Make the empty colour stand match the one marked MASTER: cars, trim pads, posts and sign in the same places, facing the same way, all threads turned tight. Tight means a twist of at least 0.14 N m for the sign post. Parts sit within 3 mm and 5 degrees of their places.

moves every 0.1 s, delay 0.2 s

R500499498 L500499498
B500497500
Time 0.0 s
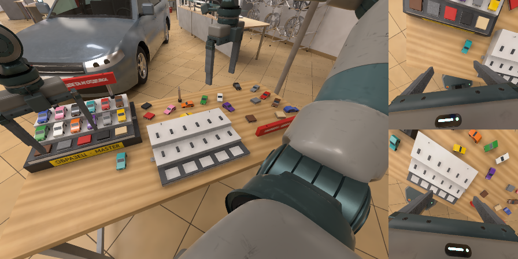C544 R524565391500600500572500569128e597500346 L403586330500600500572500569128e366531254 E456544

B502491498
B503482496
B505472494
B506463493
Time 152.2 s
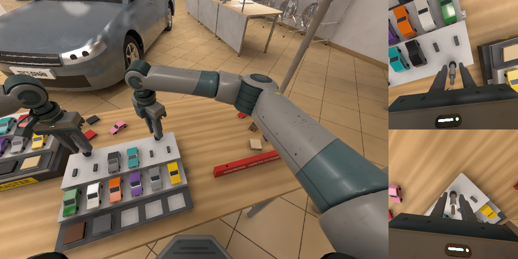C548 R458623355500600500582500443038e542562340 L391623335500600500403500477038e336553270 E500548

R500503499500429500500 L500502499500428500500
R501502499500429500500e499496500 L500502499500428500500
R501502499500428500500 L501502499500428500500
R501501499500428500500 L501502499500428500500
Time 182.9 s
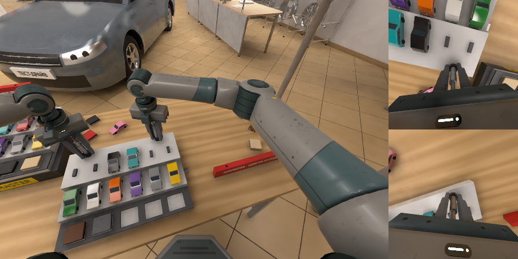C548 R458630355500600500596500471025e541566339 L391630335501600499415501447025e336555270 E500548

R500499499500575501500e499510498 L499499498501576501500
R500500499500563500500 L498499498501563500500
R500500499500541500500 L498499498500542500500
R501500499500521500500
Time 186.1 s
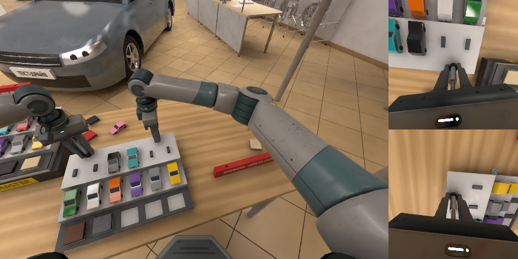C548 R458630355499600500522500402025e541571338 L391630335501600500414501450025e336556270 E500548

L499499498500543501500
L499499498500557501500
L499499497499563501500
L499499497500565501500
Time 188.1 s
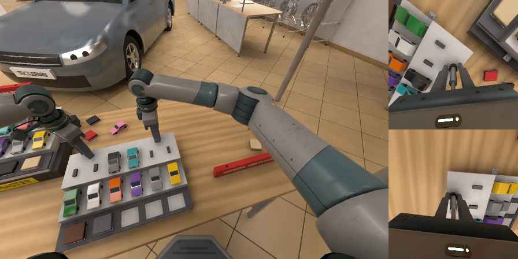C548 R458630355499600500521500402025e542571338 L391630335501600500413501549035e336556270 E500548

L501499499500496500500
L500498500500478501500
L499498500500457501500
L499498500500441501500
L500499499500434500500
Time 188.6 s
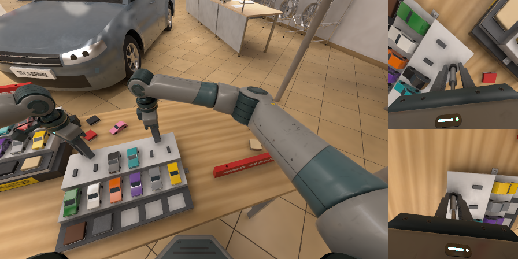C548 R458630355499600500521500402025e542571338 L391630335500600500408500538035e336556270 E500548

L501499499500432500500
L501499499500431500500
L501498499500431500500e500498501
L501499499500430500500
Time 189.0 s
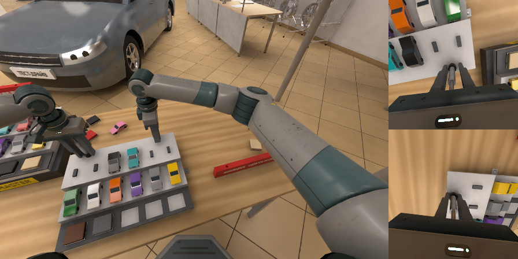C548 R458630355499600500521500402025e542571338 L390630335500600500405500469035e336557270 E500548

L501499499500430500500
L501499499500430500500
L501499499500431500500
L501499499500431500500
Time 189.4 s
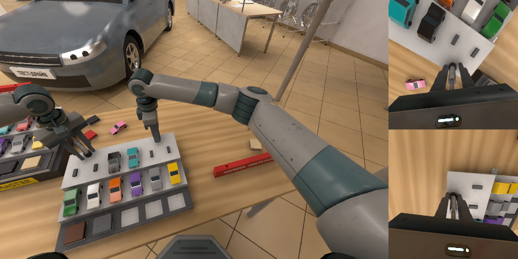C548 R458630355499600500521500402025e542571338 L390630335500600500452500412035e336556270 E500548

L501498499500431500500
L501498499500430500500e501500502
L501499499499430500500
L501499499499430500500
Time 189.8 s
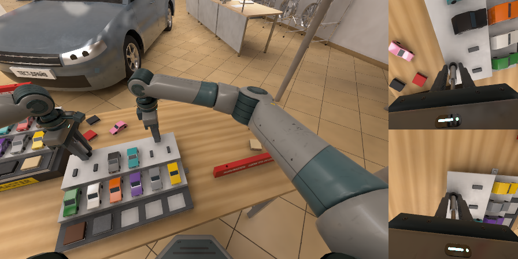C548 R458630355499600500521500402025e542571338 L390630335500600500526500403035e336557269 E500548

L501499499500430500500
L501499499500430500500
L501499499500431500500e501500502
L501499499500431500500
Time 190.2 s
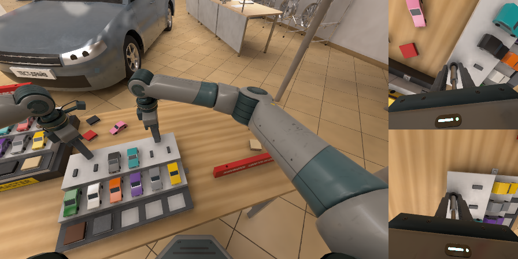C548 R458630355499600500521500402025e542571338 L390630335500600500586500448035e336557270 E500548

L501499499500431500500
L501498500500435500500
L501498499500453500500
hold
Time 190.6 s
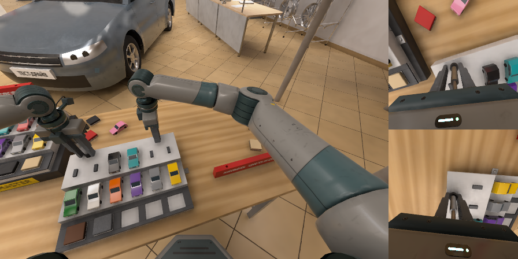C548 R458630355499600500521500402025e542572338 L390630335500600500598500521035e336558269 E500548

L501499499
L501499499500497500465
hold
hold
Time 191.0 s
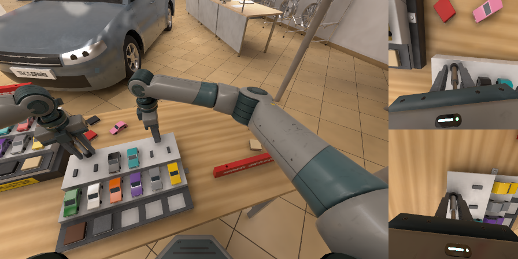C548 R458630355499600500521500402025e542572338 L390630335500600500586500550035e336558270 E500548

hold
L499499498500505501500
L499499498500523501500
L499499498500543501500
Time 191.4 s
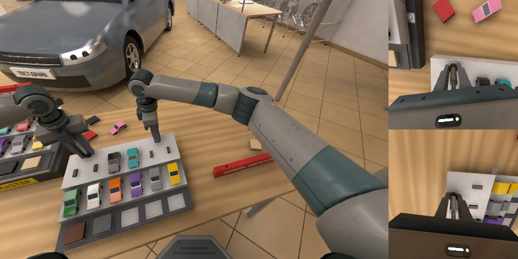C548 R458630355499600500521500402025e541572338 L391630335501600500586499551025e336558270 E500548

L499499498500560501500e500498501
L499499497499567501500
L499499497500570501500
L498499498500571501500
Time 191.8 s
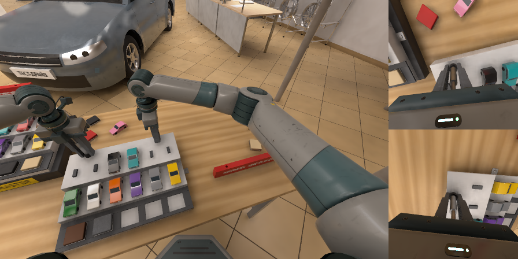C548 R458630355499600500521500402025e541571338 L391630335501600501600499510026e336558270 E500548

L498499499500571501500
L499499499500572501500
L499499500500571501500e500497502
L500499500500572500500
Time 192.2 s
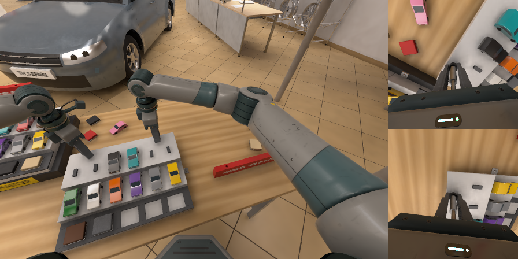C548 R458630356499600500521500402025e541571338 L391630335501600500579500439025e336557270 E500548

L500499500500572500500
L501499500500571500500
L501498499501571500500
L501498499501570500500
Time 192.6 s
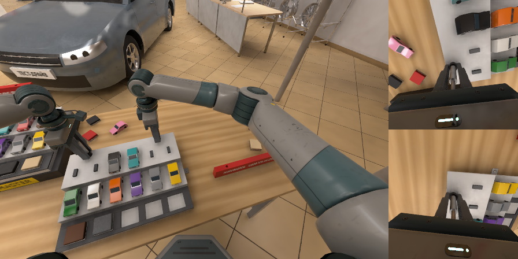C548 R458630355499600500521500402025e542571338 L390630335500600500514500401026e336557270 E500548

L501498498500570500500
L501499498500571500500
L501499497500571500500e500496501
L501499497500571500500
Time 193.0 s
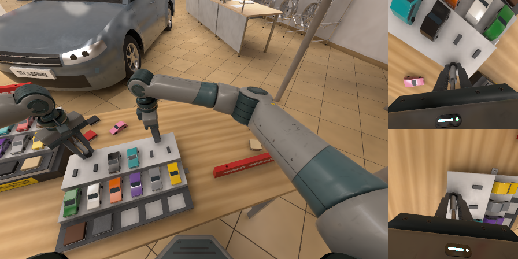C548 R458630355499600500521500402025e542571338 L390630335500600500442500418026e336557270 E500548

L500499497500571501500
L499499497500570501500
L499499497500570501500
L499499498500566501500
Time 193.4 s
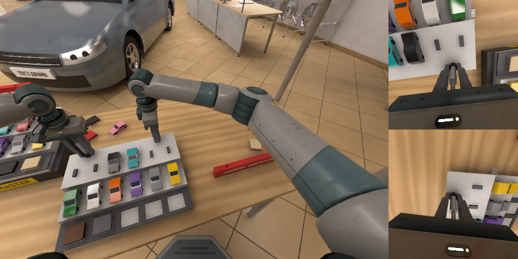C548 R458630355499600500521500402025e541571338 L391630335500600500402500481026e336556270 E500548

L498499498500547501500
L498499499500527500500
hold
hold
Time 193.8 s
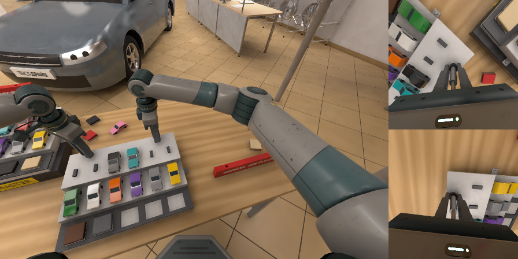C548 R458630355499600500521500402025e541571338 L391630335500600500410500544025e336556270 E500548

hold
hold
R501499499500500500500 L501499499
hold
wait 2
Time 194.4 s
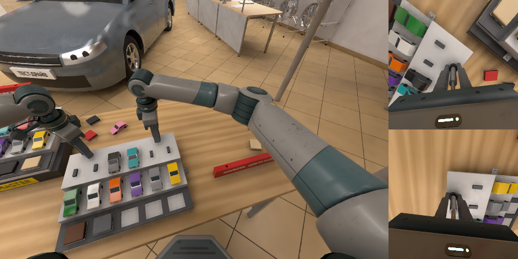C548 R458630355499600500521500402025e541571338 L391630335501600500413501549025e336556270 E500548

R501499499500500500517 L501499499500500500517
hold
hold
hold
hold
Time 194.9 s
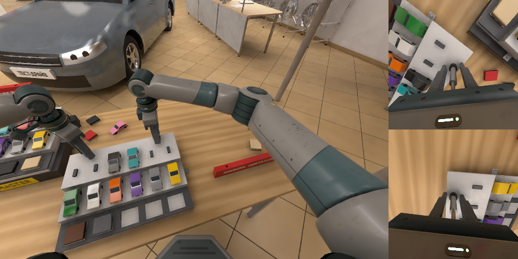C548 R458630355500600500521500402042e542571338 L391630335501600500413501549042e336556270 E500548

hold
hold
hold
L502498499
R500499499 L502498499500500501500
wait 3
R501489498 L500489499
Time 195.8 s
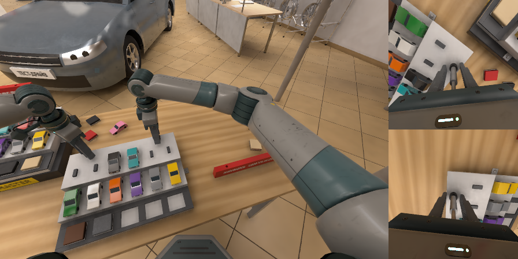C548 R458630355500600500521500402042e541571338 L391630335500600500413500549042e336556270 E500548

R501478498 L500477499
R501458498 L499457499
R501442499e496464504 L500440499
R502427499e496442506 L500424499
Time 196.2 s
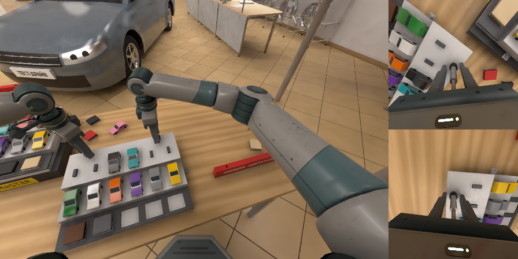C548 R458628355500600500521500402042e541570338 L391628335500600500413500549042e336556270 E500548

R503421499500500499500e498425504 L500417500500499500500e504479508
R508429502e504431501 L497422501500495500500
R516443506500499500528e511443500 L492432503500488500500
R531470514500497500500e524470502 L483447506499477500500
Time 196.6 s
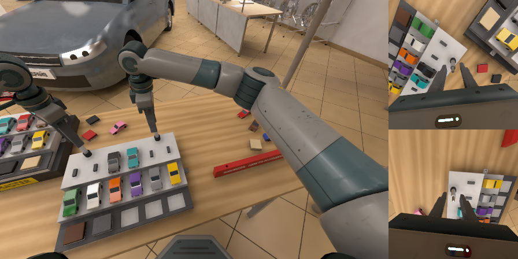C548 R458607355500600500521500402042e541554340 L391606335500600500413500549042e336551271 E500548

R546492523500495500500e538492504 L475458511499466500500
R561511530500494500500e551509505 L467465514499457500500
R570521535500493500500e560517503 L463469516500452501500
R576526537500492500500e561518501 L462471515500451501500
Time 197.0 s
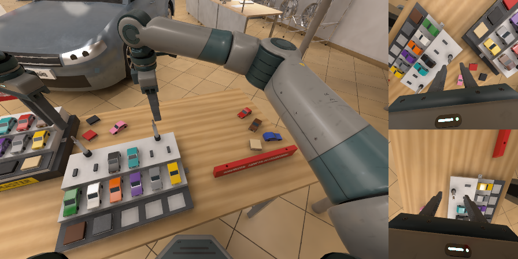C548 R466595359500600500524500403070e548541341 L386588337501600500405501530042e337545272 E500548

R578528538500492500500 L465473514500454501500
R578528538500492500500 L471478511500462501500
R579529538500492500500 L479483508500472501500
R578529538500492500500 L488489505500483501500
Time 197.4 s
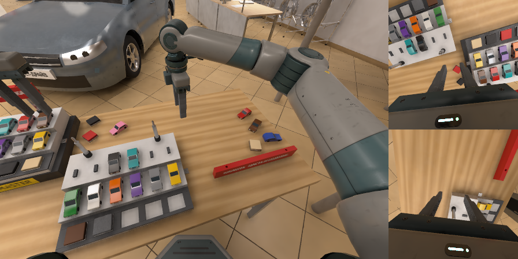C548 R488603371500600500532500405070e567547341 L374580342501600500402501479042e337543272 E500548

R579529539500492499500 L494494502
R578529538500491499500e542514488
R579528539501491499500e538512488
R578528539501492500500e533510489
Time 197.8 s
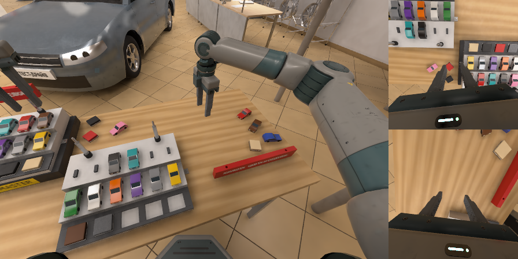C548 R512613383499600500540500408070e585554338 L369576345500600499411500455042e338542273 E500548

R579528539501492500500
R578529539501492500500
R578529538501492500500
R574527536501492500500
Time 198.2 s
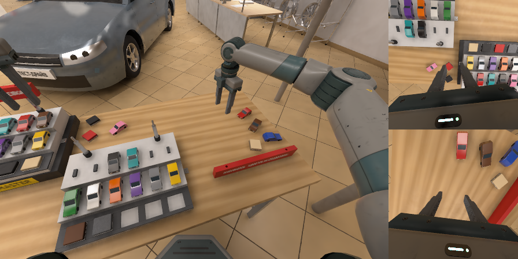C548 R537621395500600500549500413070e596556334 L368575345500600500411500455042e338542273 E500548

R568524533501493499500
R555520527501494499500
R541514520501496499500
R525508511
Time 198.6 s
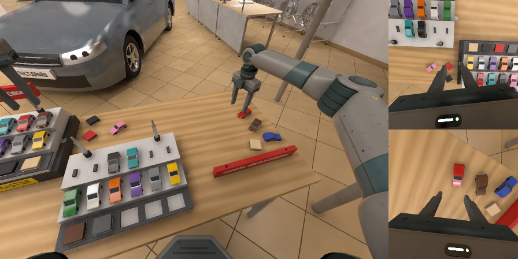C548 R560630407499600499556500417070e601561332 L368575345500600500411500455042e337542273 E500548

hold
R505501501
hold
hold
